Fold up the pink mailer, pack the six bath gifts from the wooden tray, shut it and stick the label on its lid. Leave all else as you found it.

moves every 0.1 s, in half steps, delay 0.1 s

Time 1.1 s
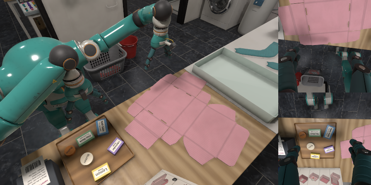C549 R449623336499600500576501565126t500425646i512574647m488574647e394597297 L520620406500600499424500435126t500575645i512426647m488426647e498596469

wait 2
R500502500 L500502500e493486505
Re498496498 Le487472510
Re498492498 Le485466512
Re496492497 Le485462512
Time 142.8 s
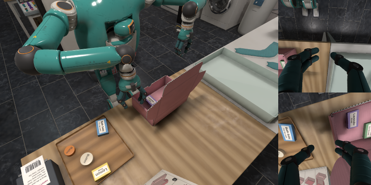C549 R488640353507599486591499541055t500464646i512535647m488535646e411579353 L561637448504600494581500559029t500524646i512477647m488477647e586589520

R411498401500532500500
R413502402500532502500
R413510402500532502500
R415510402500532500500
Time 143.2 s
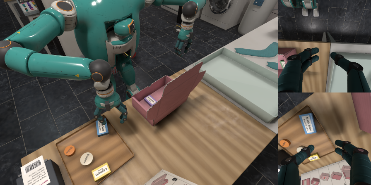C549 R467640331503599485599500517055t500464646i512535647m488535646e394575355 L560637448504600495581500559029t500524646i512477647m488477647e586589520

R417514404498532500500
R426518415498526500500
R436522430498520500500e484500504
R451528446498514500500
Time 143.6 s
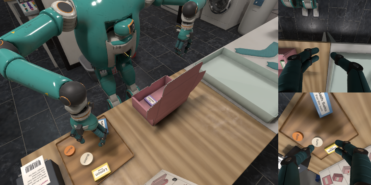C549 R450644311500599485600500495055t500464646i512535647m488535646e386575358 L560637448504600495581500559029t500524646i512477647m488477647e586589520

R467528462500508500500
R481516478
hold
hold
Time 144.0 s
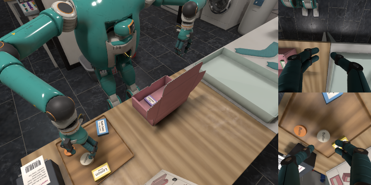C549 R443648304499599485600500490055t500464646i512535647m488535646e385577358 L560637448504600495581500559029t500524646i512477647m488477647e586589520

hold
R498528498t500496500i500504500m500504500
R495556495t500493500i500507500m500507500
R496570497i500507500
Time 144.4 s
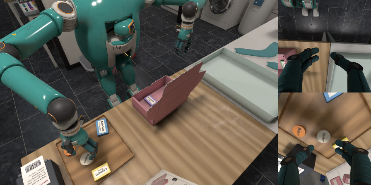C549 R443652304499599485600500490058t500462646i512537647m488537646e385578358 L561637448504600495581500559029t500524646i512477647m488477647e586589520

R498566498
R500552500
R500534500
R500516500
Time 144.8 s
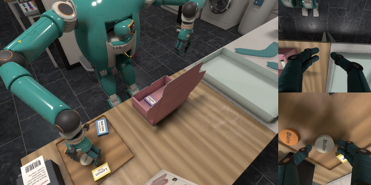C549 R442665303499599485600500490068t500457646i512542647m488542646e386584357 L560637448504600495581500559029t500524646i512477647m488477647e586589520

hold
hold
R500502500t500518500m500487500
Rm500488501
Rt500523496i500491500m500483497
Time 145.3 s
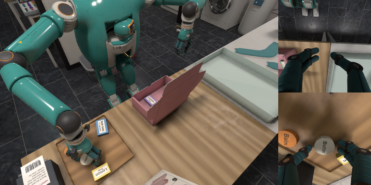C549 R442666303499599485600500490065t500459646i512542646m488540646e387585357 L561637448504600495581500559029t500524646i512477647m488477647e586589520

Rt500523494i500488501m500483497
Rt500523492m500483496
Rt500520492i500490500m500484495
Rt500518493m500484494
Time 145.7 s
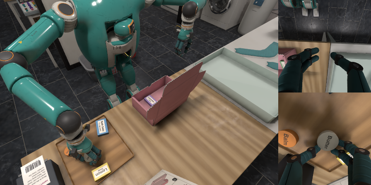C549 R442666303499599485600499490028t500485642i512539647m488521644e387585357 L561637448504600495581500559029t500524646i512477647m488477647e586589520

Rt500514496m500485494
Rt500512497m500487495
Rt500507498m500488495
Rt500505498m500488495
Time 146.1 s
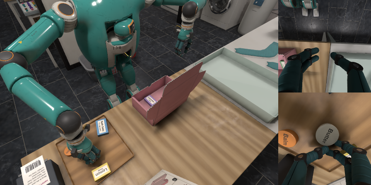C549 R443666303499599485600499490000t500503637i512532647m488508640e387585357 L561637448504600495581500559029t500524646i512477647m488477647e586589520

Rt500504498m500487494
Rt500486506i500489500m500514506
Rt500465508i500496500m500524506
R498502500t500459507i500506500m500529506
R498492500t500464504i500516500m500527503
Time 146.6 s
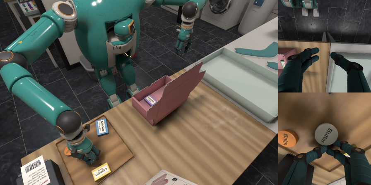C549 R443666303499599485600499490013t500492642i512528647m488516644e387585357 L561637448504600495581500559029t500524646i512477647m488477647e586589520

R498476500i500518500m500517501
R500456500t500491500i500511500
R500446500i500503499
R500444500i500499500e496468501
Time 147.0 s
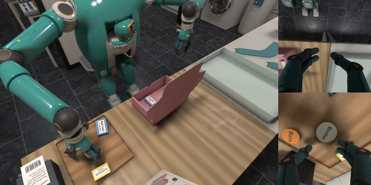C549 R442661304499599485600500490068t500457646i512544647m488541647e386583358 L560637448504600495581500559029t500524646i512477647m488477647e586589520

R500450500
R500464500
R500478500
hold
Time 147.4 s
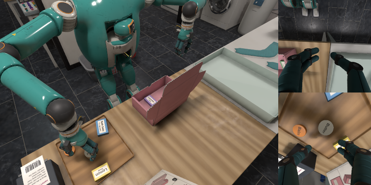C549 R442650304499599485600500490069t500456646i512543647m488542647e384577358 L561637448504600495581500559029t500524646i512477647m488477647e586589520

hold
hold
R500500500
R500500502t500499500
R503500510
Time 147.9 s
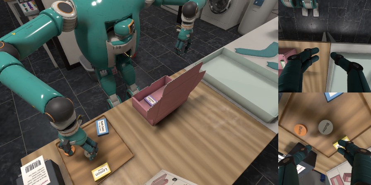C549 R442649303499599485600500490069t500456646i512543647m488542647e384577358 L560637448504600495581500559029t500524646i512477647m488477647e586589520

R507500519
R510498527
R510498533
R510498527
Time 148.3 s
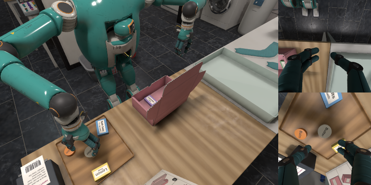C549 R444649307499599484600500490070t500456646i512543647m488542647e383576358 L560637448504600495581500559029t500524646i512477647m488477647e586589520

R506500517
R503500508
hold
hold
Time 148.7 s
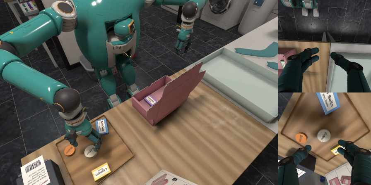C549 R445648311499599484600500490070t500456646i512543647m488542647e382576359 L561637448504600495581500559029t500524646i512477647m488477647e586589520

R502526504
R505554507
R503568506
R501568504
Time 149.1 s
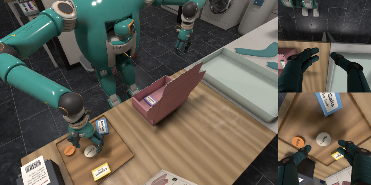C549 R446656312499599485600500490070t500456646i512543647m488542647e383579358 L561637448504600495581500559029t500524646i512477647m488477647e586589520

R500552502
R500534500
R500516500
hold
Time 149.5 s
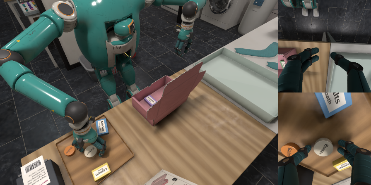C549 R446666313499599485600500490070t500456646i512543647m488542647e385584358 L560637448504600494581500559029t500524646i512477647m488477647e586589520

Ri500501500
hold
Rt500510500i500499500m500490500
Rt500516501i500499500m500488501
Rt500522497i500499500m500483498
Rt500523495i500487500m500483497
